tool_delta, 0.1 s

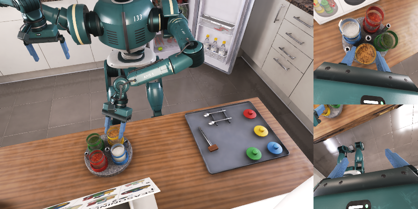R -424 456 686, 0 100 0, -99 0 -10, 110. L -191 696 485, -22 84 -50, -92 0 40, 56. Base. Camera 785, -1 73 68, 100 2 0

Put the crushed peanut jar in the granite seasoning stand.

R500500500 L495500505500500500490 B500500500
